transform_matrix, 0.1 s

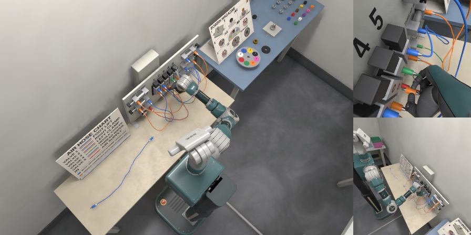R 521 -366 176, 46 48 -75, -2 -84 -55, 1, tips 17 35 106, 18 57 108, 7 45 62, -10 44 56, -22 42 50. Base. Camera -30 269 1702, 23 -31 -92, -73 -68 4
matrix: 0.886 -0.021 0.463 0.521 -0.269 -0.837 0.476 -0.366 0.378 -0.546 -0.747 0.176; gripper: 0.001; thumb: 0.017 0.035 0.106; index: 0.018 0.057 0.108; middle: 0.007 0.045 0.062; ring: -0.010 0.044 0.056; little: -0.022 0.042 0.050
base: 0.000 0.000 0.000

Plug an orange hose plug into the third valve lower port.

matrix: 0.901 -0.036 0.432 0.525 -0.299 -0.773 0.559 -0.365 0.314 -0.633 -0.707 0.175; gripper: 0.000; thumb: 0.018 0.041 0.103; index: 0.020 0.050 0.104; ring: -0.010 0.044 0.055; little: -0.021 0.041 0.051
